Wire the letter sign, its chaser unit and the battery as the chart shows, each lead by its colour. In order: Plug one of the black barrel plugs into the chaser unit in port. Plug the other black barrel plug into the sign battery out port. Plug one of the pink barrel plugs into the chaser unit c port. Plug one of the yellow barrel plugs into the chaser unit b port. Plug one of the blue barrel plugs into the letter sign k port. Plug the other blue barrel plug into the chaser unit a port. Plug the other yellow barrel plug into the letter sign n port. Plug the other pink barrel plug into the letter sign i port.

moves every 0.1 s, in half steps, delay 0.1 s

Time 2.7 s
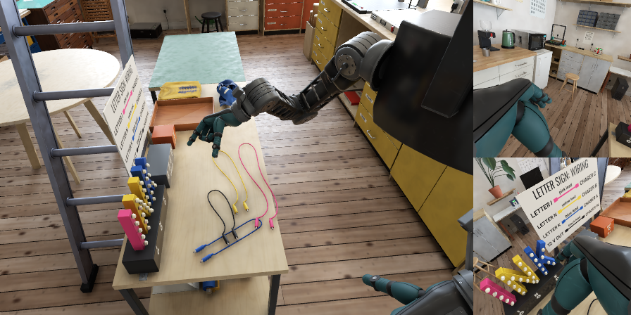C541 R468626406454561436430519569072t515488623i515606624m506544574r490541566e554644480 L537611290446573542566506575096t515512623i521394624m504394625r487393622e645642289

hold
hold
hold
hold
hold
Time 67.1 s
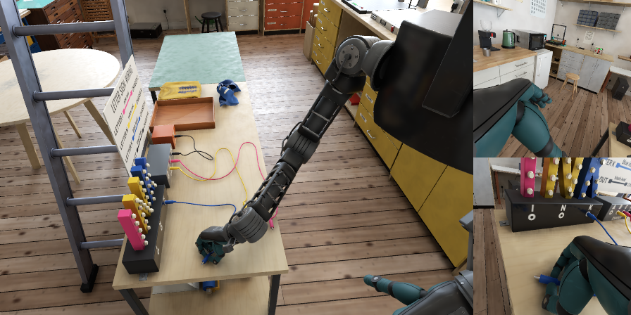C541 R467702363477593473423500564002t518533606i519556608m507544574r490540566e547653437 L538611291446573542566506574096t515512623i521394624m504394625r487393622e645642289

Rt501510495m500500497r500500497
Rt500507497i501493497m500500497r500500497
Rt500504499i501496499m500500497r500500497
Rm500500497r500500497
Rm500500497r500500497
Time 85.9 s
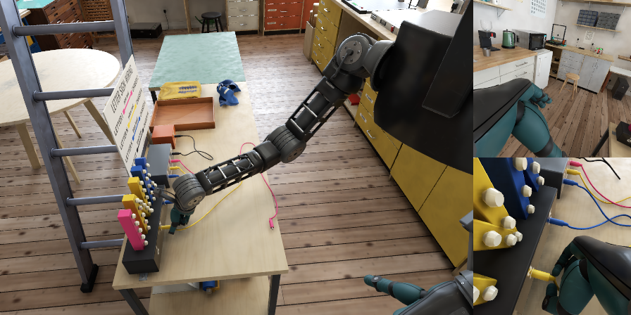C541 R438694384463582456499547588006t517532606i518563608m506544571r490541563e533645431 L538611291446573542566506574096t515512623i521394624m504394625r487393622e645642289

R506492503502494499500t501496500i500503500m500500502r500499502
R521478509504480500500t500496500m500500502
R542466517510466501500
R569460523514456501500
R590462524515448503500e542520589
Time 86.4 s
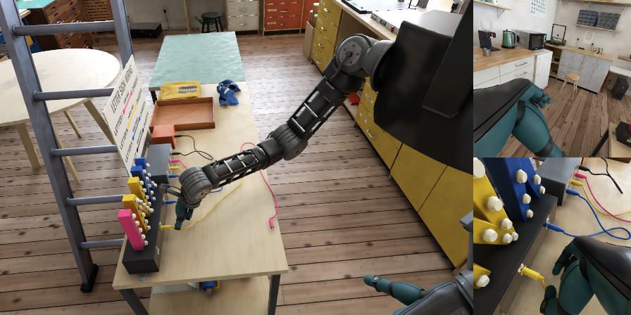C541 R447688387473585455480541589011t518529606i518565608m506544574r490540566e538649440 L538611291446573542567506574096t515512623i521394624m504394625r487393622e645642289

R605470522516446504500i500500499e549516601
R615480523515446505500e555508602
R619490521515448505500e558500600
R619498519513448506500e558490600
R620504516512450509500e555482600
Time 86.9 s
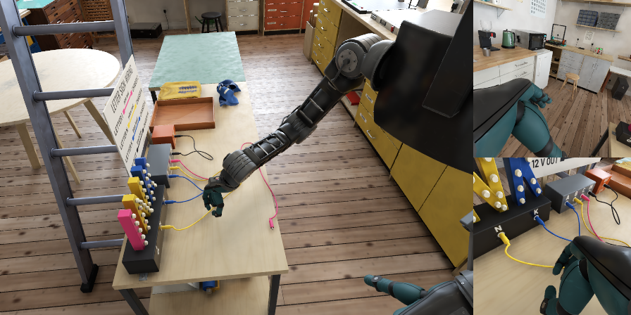C541 R474683392487590458442527577011t518528606i518565607m506544574r490540566e549650461 L538611291446573542567506574096t515512623i521394624m504394625r487393622e645642289

R620510516510450510500e554470601
R620516516510448513500e548458599
R616524513508444514500e539444600
R612532514507438517500
R595534512506438518500
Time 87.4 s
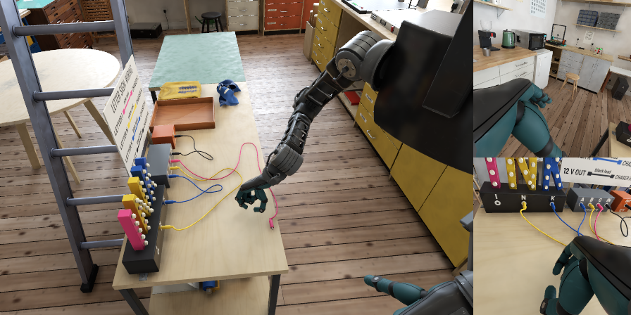C541 R508688397496593463407510536011t518528606i518565607m506544574r490540566e563638492 L538611291446573542567506574096t515512623i521394624m504394625r487393622e645642289

R569534507503444517500
R539528503501454513500
R517520502499466510500
R505512501499480505500e483478514
Re487490505
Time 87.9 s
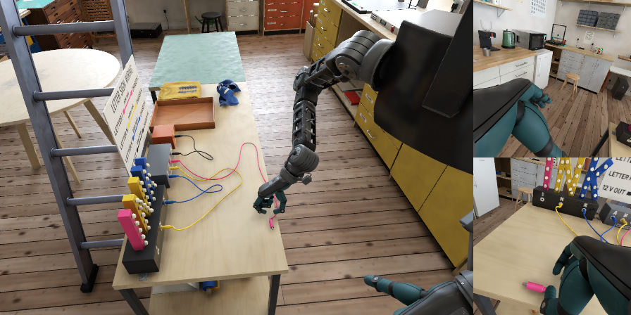C541 R519695398499593464400499500011t518528606i518565607m506544574r490540566e562627502 L538611291446573542566506574096t515512623i521394624m504394625r487393622e645642289

R500502500
hold
hold
R500512488500498500500
R500524477
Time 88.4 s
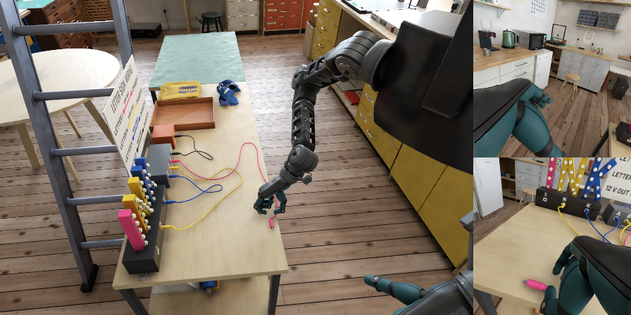C541 R519695398499593464400499499011t518528606i518565607m506544574r490540566e561626502 L538611291446573542566506574096t515512623i521394624m504394625r487393622e645642289

R500528472500498500500
R501526478500498500500
R501520490500498500500
R501514497
R500508500
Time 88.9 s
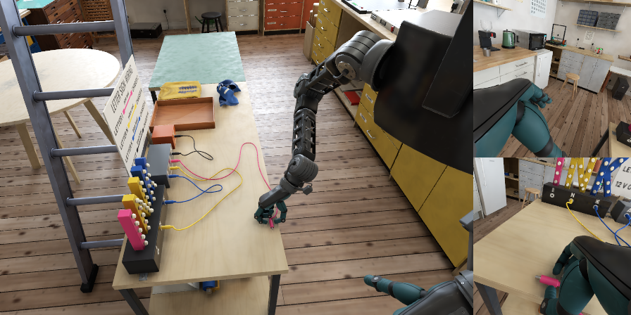C541 R519702393500593464400499497011t518528606i518565607m506544574r490540566e563633497 L538611291446573542566506575096t515512623i521394624m504394625r487393622e645642289

hold
hold
R500504500t500505500i500495500
hold
hold
Ri501496500
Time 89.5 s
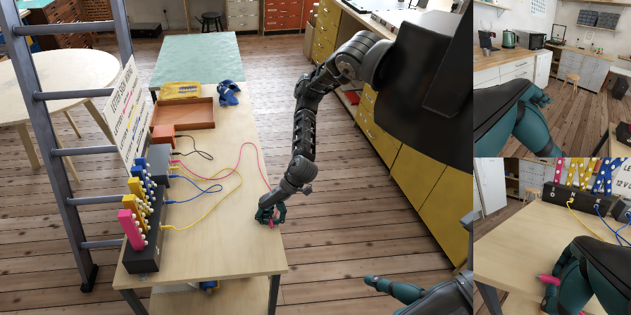C541 R519702393500593464400499497005t518532606i518561607m506544574r490540566e563633497 L538611291446573542566506574096t515512623i521394624m504394625r487393622e645642289

Ri500496501
Rt499502501i500496501
Rt499503500i500495500
R501504502t500501499i500498499
Rt500505497i501495497m500500498r500501498
R501502502t501509495i502492494m500500497r500500497
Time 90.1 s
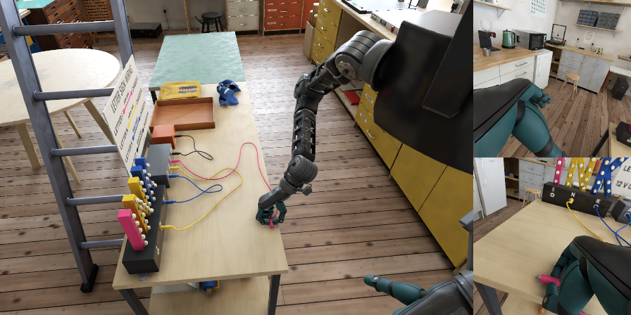C541 R519702393500593464400499497002t518534606i518557608m506544574r490540566e563633497 L538611291446573542566506574096t515512623i521394624m504394625r487393622e645642289

R500492500501506497500t501510495i502491495m500500497r500500497
R499478498501514497500t501509496m500500497r500500497
R492462493500526496500t500505498i500495498m500500497r500500497
R481452490500536493500t500504499i500496499m500500497r500500497e512532470
R461446481500544493500m500500497r500500497e507550445
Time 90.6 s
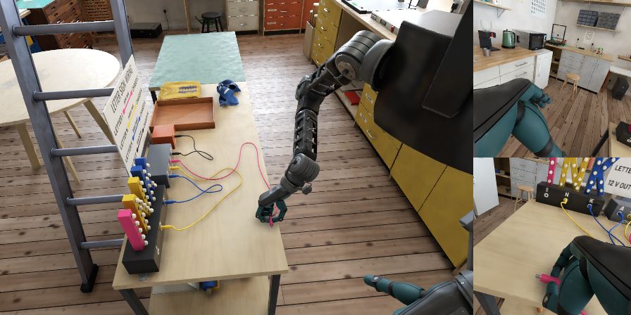C541 R518698393498593464400501507000t518535606i519556607m506544569r490540561e565635495 L538611291446573542566506574096t515512623i521394624m504394625r487393622e645642289

R442448471500550493500t501505498i501495498m500500497r500501497e501564418
R425458462498554492500t501506497i501494497m500500497e492570394
R413470458497556490500t501507496i501493496m500500497r500501498e480564378
R402482455497554490500t501506497i501494497m500501498e467552367
R396490452495554491500t501507497i501493496m500501498r500501499e456538364
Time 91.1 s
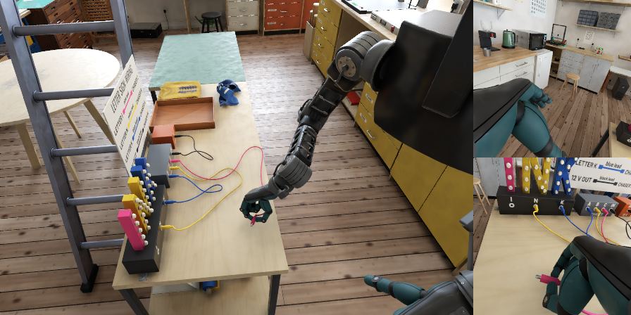C541 R502687385489593465414509550000t518535606i519556608m507544564r490541557e564650473 L538611291446573542566506575096t515512623i521394624m504394625r487393622e645642289

R393500451496554493500t501508496r499501499e450522365
R391506452494554494500t501509495i502491495e445504370
R392512454493554495500t501510495r500501500e441488377
R396516456493554495500e424470396
R402520462494554497500t502511495i502490495e414456416
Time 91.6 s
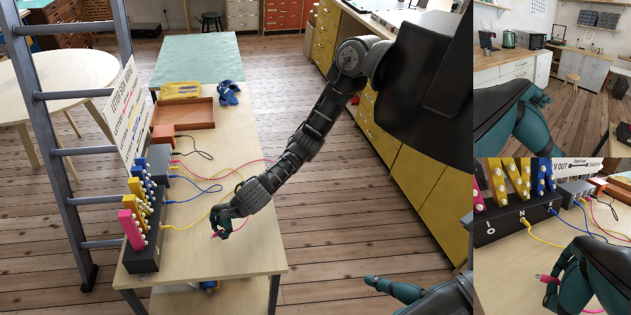C541 R474687373480592468449518584000t518535606i519556608m507545563r489543556e551655439 L538611291446573542566506575096t515512623i521394624m504394625r487393622e645642289

R409522470492554498500e425450419
R430522478492548498500
R452520484493540500500
R471516494496530500500
R483510498497520499500
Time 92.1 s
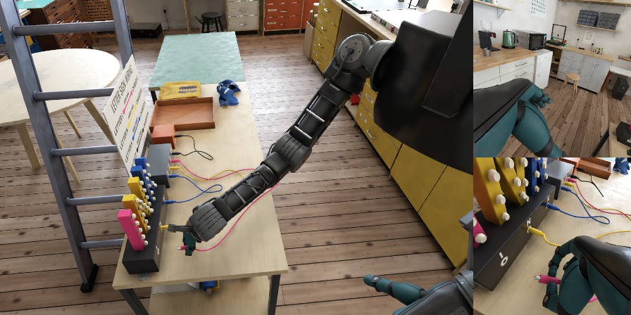C541 R453692365469591473491526596000t518535606i523555608m507545563r490543556e535643417 L538611291446573542566506575096t515512623i521394624m504394625r487393622e645642289

Rt502510495i497491495
R497502499t502507497i496494497
Rt502506497i498496497
Ri501496498
hold
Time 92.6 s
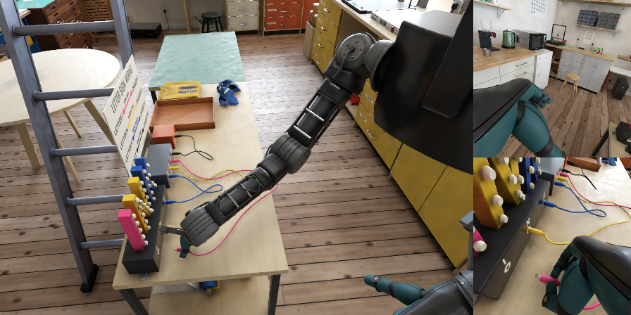C541 R450694365466591474500527596001t518535606i519556608m507545563r490543556e533641414 L538611291446573542566506574096t515512623i521394624m504394625r487393622e645642289

hold
R486500499499498503500
R468498497499496503500
R457496497501494502500
R459496496500492500500
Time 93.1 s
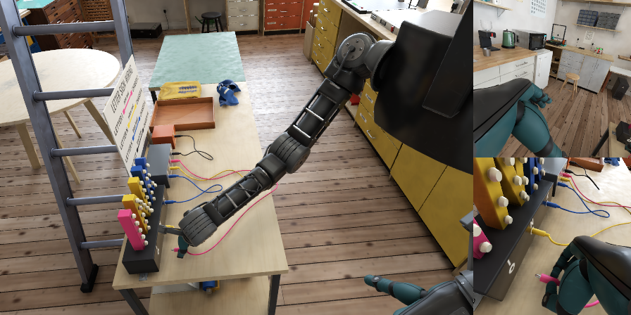C541 R447694365466590474498527596001t519535606i519556608m507545563r490543556e532639413 L538611291446573542566506575096t515512623i521394624m504394625r487393622e645642289

R468500497
R477500500
R483500498
R485498497
R487498501
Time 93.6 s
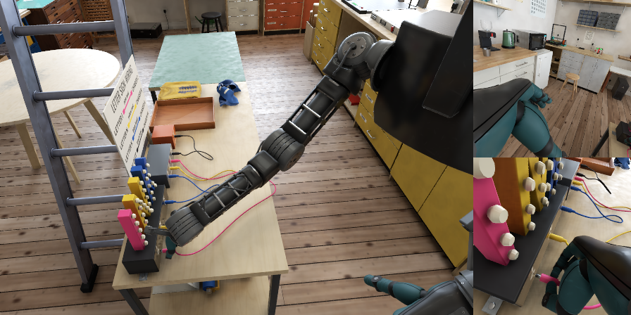C541 R439693364467590472495527596001t519535606i519556608m507545563r490543556e526633409 L538611291446573542566506575096t515512623i521394624m504394625r487393622e645642289

R487496501
Ri501494497
R491496501499500503500t501507497i501493496
R494498501t502508496
Rt502509496i502491495
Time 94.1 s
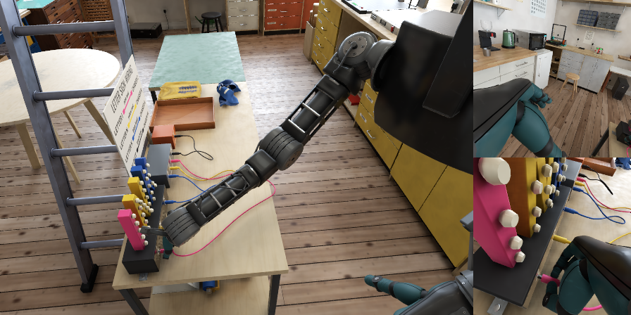C541 R438693364467590472494527596000t518535606i518556608m507545563r490543556e525631408 L538611291446573542566506574096t515512623i521394624m504394625r487393622e645642289

Rt502510495i502490494
R493498500t503513493i503487492
R490496499t503519488i504482487m500500501
R485494497t504521487i505481486
R478492499i505480486
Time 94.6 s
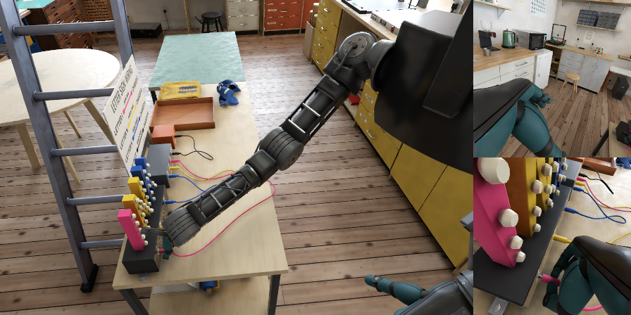C541 R437693364466590472494528596000t518536606i518556608m507545563r490543556e525631408 L538611291446573542566506574096t515512623i521394624m504394625r487393622e645642289

R474490499
R471488498m500500499
R471488498
Rt504520487i505480485
hold
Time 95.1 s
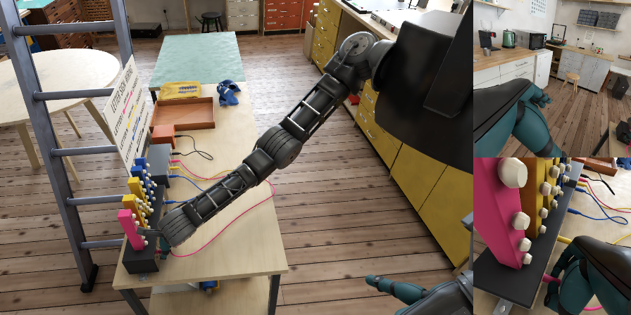C541 R435693363467590472495527596000t516536606i518557609m507545563r490543556e523628406 L539611291447573542566506575096t515512623i521394624m504394625r487393622e645642289

hold
R488494500t502511494i502488493
R500500500t501500500i500499500
R507502500501502502500t500498500i498501500
R515504498500504500500t500495501i496503499
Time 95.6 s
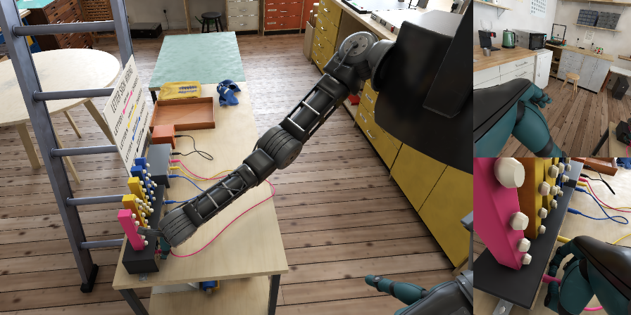C541 R435693364466590472495528596000t516536606i523557610m507545562r490543556e524629407 L538611291446573542566506574096t515512623i521394624m504394625r487393622e645642289

R526510497500508500500t500496501i499503499
R529512497499508503500t500498500
R518506499499506503500t500501499i499503499m500500501r500499501
R505502501500502500500t501501500m500499506r500498505
Ri500501500m500500507r500499505
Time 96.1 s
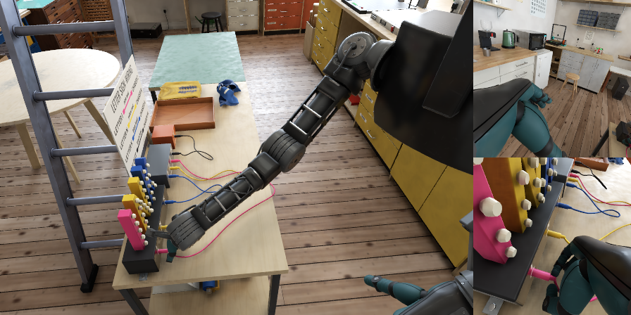C541 R440695363463589474500528596006t517532606i518562608m507545563r490543557e527633408 L538611291446573542566506574096t515512623i521394624m504394625r487393622e645642289

Rt501500500m500500506r500499505
Ri500499500m500500506r500499505
Rr500499504
R505490501t499487500i498512499
R519474505t497482500i498515500r500500501
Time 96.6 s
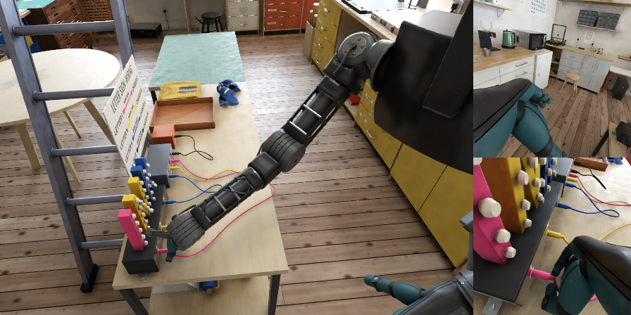C541 R440695363464589474500528596006t518532606i518562608m507544573r490541565e528634408 L538611291446573542566506574096t515512623i521394624m504394625r487393622e645642289

R538454510t498488500
R555436512m500500501r500500501e529540541
R572426512e531540542
R586424508
R592434502
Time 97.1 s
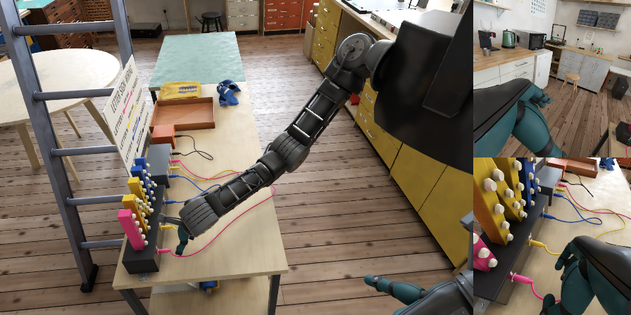C541 R453680366463589474500528596028t516517606i516577608m507544574r490540566e536644418 L538611291446573542567506574096t515512623i521394624m504394625r487393622e645642289

R586444497500500500500e565532485
R566456499e588528452
R548470500e579518445
R529482502e548506463
R510490501503502501500e520500484
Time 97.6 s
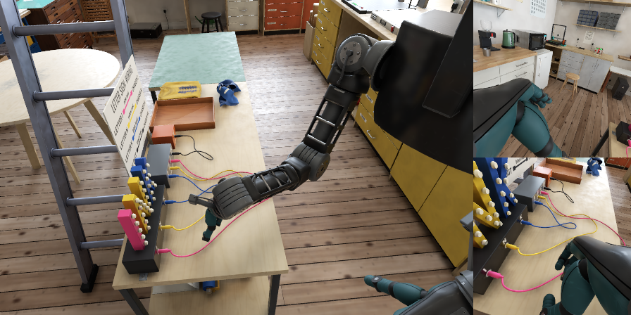C541 R471668366463589473499528596028t516517606i516577608m507544574r490541566e551650412 L538611290446573542566506574096t515512623i521394624m504394625r487393622e645642289

hold
hold
hold
hold
hold
hold
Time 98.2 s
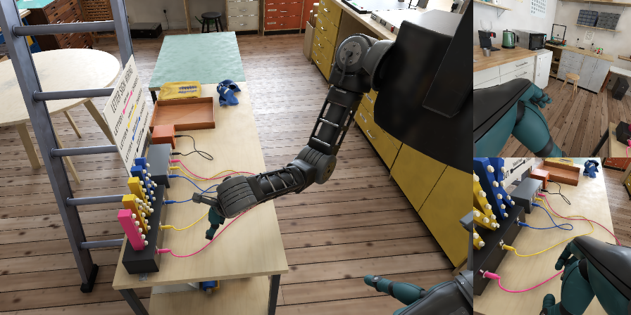C541 R472667367463589475500527596028t516517606i516577608m507544574r490541566e553650410 L538611291446573542566506574096t515512623i521394624m504394625r487393622e645642289

R501502497
hold
R500500500
hold
hold
hold
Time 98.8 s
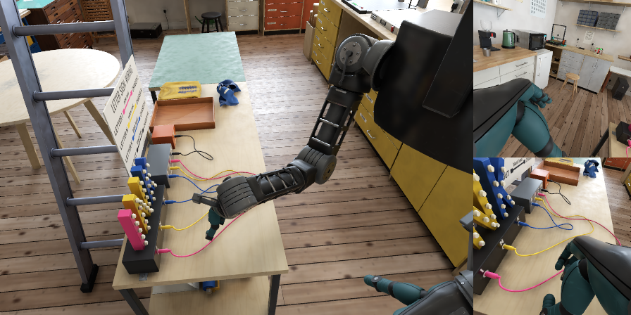C541 R472667366463589475500527596028t516517606i516577608m507544574r490541566e553649410 L538611291446573542566506574096t515512623i521394624m504394625r487393622e645642289

hold
hold
hold
hold
